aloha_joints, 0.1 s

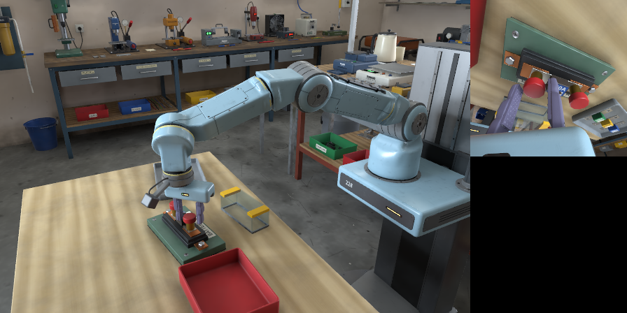R joints -7 63 -13 46 -12 85 106, 757 28 929, 0 1 -100, 72 -70 -1, 40. Torso joints 527. Base. Camera 946 729 1399, -38 -82 -42, -90 43 -2
[-0.115, 1.104, -0.224, 0.806, -0.209, 1.482, 1.857, 0.56, 0.527, 0.000, 0.000, 0.000]

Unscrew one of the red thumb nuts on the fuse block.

[-0.150, 1.088, -0.321, 0.861, -0.109, 1.465, 2.249, 0.56, 0.527, 0.000, 0.000, 0.000]
